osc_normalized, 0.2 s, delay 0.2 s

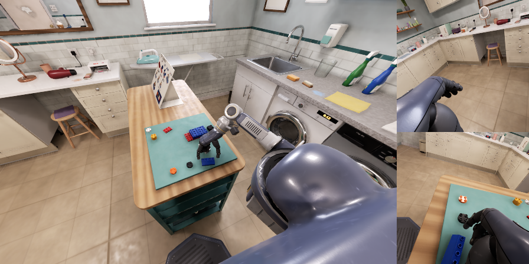R 377 -283 58, -30 16 -94, 47 88 0, 53, tips 15 0 124, 15 93 125, 6 43 74, -10 40 66, -21 39 59. L 233 389 246, 35 -17 -92, -79 -58 -19, 96, tips 15 12 123, 21 -106 124, 4 -106 125, -13 -107 122, -28 -104 102. Base. Head -33 45. Camera 99 -45 592, 59 -39 -71, -55 -84 0

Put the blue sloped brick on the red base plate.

[0.004, -0.002, -0.018, 0.000, 0.000, 0.000, 0.01, 0.000, 0.037, 0.000, -0.002, -0.033, 0.001, 0.000, 0.000, 0.000, 0.000, 0.000, 0.000, 0.000, 0.000, 0.000, 0.000, 0.000, 0.000, 0.000, 0.000, 0.000, -1.00, 0.000, 0.000, 0.000, 0.000, 0.000, 0.000, 0.000, 0.000, 0.000, 0.000, 0.000, 0.000, 0.000, 0.000, 0.000, 0.000, 0.000, 0.000, 0.000, 0.000]
